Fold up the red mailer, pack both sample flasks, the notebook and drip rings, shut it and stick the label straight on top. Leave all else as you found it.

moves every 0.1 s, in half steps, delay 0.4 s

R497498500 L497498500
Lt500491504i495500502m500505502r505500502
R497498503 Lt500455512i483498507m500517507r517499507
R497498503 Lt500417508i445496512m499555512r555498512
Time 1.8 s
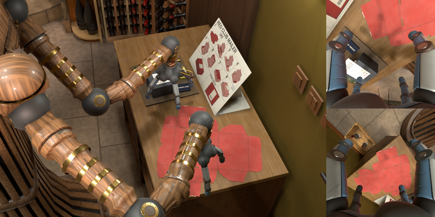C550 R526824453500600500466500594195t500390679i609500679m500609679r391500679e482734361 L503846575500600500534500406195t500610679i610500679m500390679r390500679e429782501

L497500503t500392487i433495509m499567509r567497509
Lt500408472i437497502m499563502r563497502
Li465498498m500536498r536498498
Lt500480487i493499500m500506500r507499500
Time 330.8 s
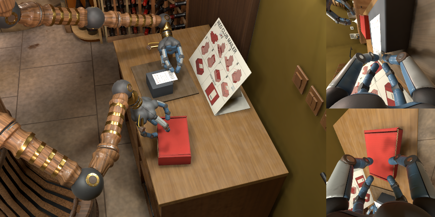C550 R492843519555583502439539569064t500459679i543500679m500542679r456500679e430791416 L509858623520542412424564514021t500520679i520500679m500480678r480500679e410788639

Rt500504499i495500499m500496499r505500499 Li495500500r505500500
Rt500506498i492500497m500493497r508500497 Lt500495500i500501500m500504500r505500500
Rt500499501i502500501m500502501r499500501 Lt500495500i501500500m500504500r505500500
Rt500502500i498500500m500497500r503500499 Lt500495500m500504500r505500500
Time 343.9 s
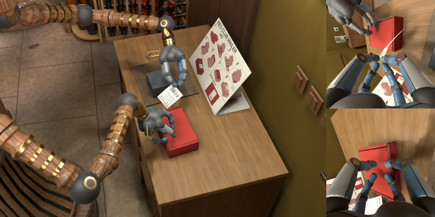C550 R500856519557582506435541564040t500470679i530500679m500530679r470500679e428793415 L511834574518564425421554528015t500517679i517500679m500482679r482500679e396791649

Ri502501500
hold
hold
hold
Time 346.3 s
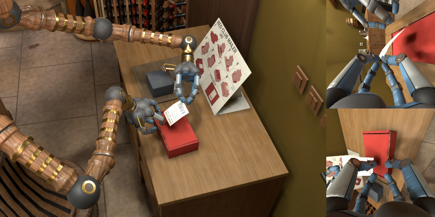C550 R487842524554582520421541546040t500470679i530500679m500530679r470500679e429786408 L520829544494537407425559529015t500517679i517500679m500482679r482500679e421790622

hold
hold
hold
hold
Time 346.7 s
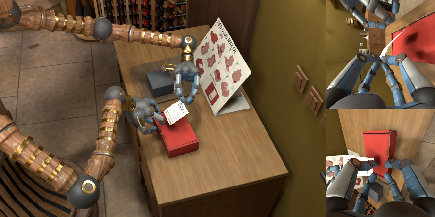C550 R486842524554582520421541546040t500470679i530500679m500530679r470500679e429786407 L520829544494537407425560528016t500517679i517500679m500482679r482500679e421790622

hold
hold
R499496499e508500500 Le508498500
Re511504500 L496496498e508506503
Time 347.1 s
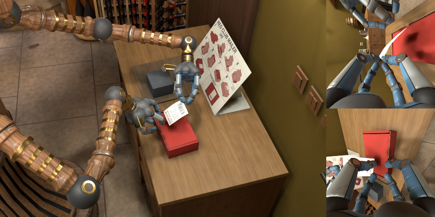C550 R486842524554582520421541546040t500470679i530500679m500530679r470500679e429786407 L520829544494537407425559528016t500518679i517500679m500482679r482500679e421790622

Re508510500 Le507512502
Re507514502 Le507514499
R497498500e510516502 Lt500500501e508518500
Re510518502 Le508522503
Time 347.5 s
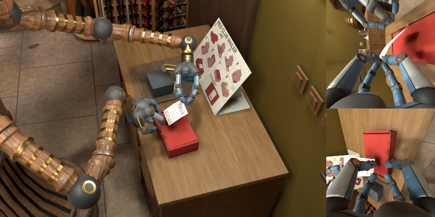C550 R487841524554582520421541546040t500470679i530500679m500530679r470500679e429786407 L520829544494537407425559529016t500518679i517500679m500482679r482500679e421790622

Re510520502 L499496499e508522503
Re510520502 Lt500499500e510522502
Re511520503 Le510524502
Re511520503 Lt500499499e508526503
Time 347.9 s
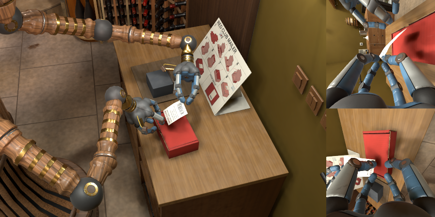C550 R486841524554582520421541546040t500470679i530500679m500530679r470500679e431789407 L520829544494537407425559528016t500518679i517500679m500482679r482500679e420794625

Re511522503 Le508526503
Re511522503 Lt500500499e510524502
Re511520503 Le510524502
Re511520503 Lt500501500e508524500
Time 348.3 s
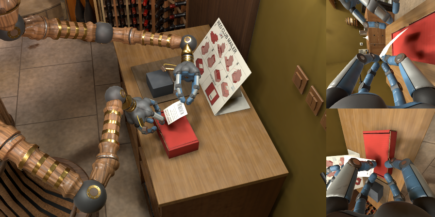C550 R486841524554582520421541546040t500470679i530500679m500530679r470500679e433794407 L520829544494537407425559528015t500517679i517500679m500482679r482500679e421800627

Re508520503 L497498500e508522500
Re508518503 L497498500e510520499
Re508516503 Le510518499
Re506514503 Le509514497
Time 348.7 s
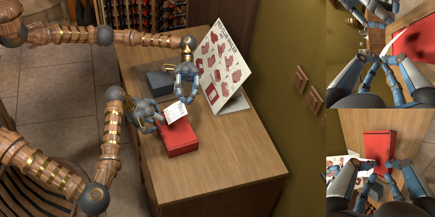C550 R486841524554582520421541546040t500470679i530500679m500530679r470500679e436798408 L520829544494537407425559528015t500517678i517500679m500482679r482500679e421807630

R499500499e504512502 Le507512496
Re504510502 Le509508495
L497500497
hold
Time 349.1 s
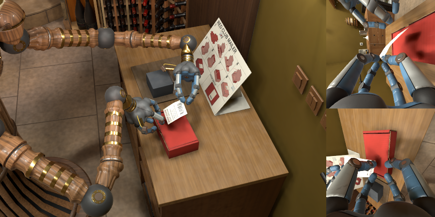C550 R486841524554582520421541546040t500470679i530500679m500530679r470500679e438802408 L520829544494537407425559528016t500518679i517500679m500482679r482500679e422812631

hold
hold
Lt500500501
L496506498496500498500
